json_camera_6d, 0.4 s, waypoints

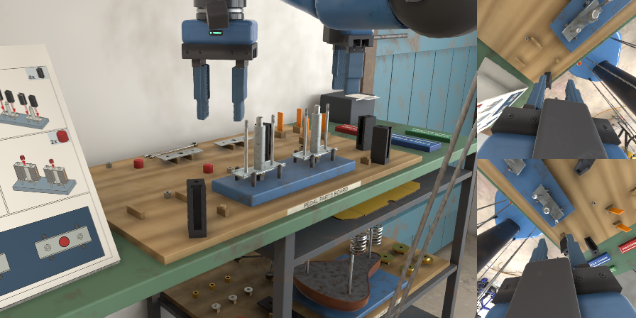R 201 -139 901, -1 96 29, -23 -29 93, 41. L -25 -68 678, 0 95 31, 98 6 -17, 41. Base. Camera 311, 1 -95 -30
{"right": {"position": [0.201, -0.139, 0.901], "rotation": [-0.974, 0.055, -0.219, -0.226, -0.287, 0.931], "gripper": 0.041}, "left": {"position": [-0.025, -0.068, 0.678], "rotation": [0.183, -0.305, 0.935, 0.983, 0.059, -0.173], "gripper": 0.041}, "base": [0.000, 0.000, 0.000]}

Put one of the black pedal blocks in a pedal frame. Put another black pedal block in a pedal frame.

{"right": {"position": [0.269, -0.140, 0.930], "rotation": [-0.887, -0.141, 0.441, 0.463, -0.258, 0.848], "gripper": 0.041}, "left": {"position": [-0.056, -0.008, 0.636], "rotation": [-0.144, -0.300, 0.943, 0.990, -0.041, 0.138], "gripper": 0.041}, "base": [0.000, 0.000, 0.000]}
